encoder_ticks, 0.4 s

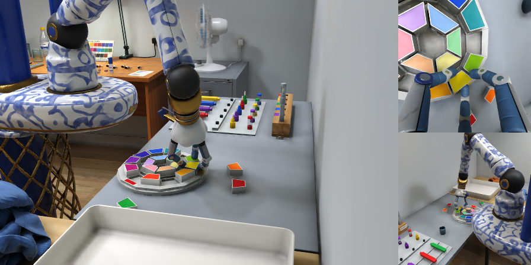R joints 20 50 -10 103 38 47 -90, 458 -124 821, -3 38 -92, 86 49 17, 30, tips 0 -25 147, 16 10 145, -21 13 147. Torso joints 574. Base. Camera 716 -1038 1253, -24 91 -35, 97 25 -1
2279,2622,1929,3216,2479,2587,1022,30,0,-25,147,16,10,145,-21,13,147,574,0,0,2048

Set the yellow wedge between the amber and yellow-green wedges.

2280,2626,1931,3215,2480,2583,1021,34,0,-27,147,18,11,145,-24,15,147,574,0,0,2048
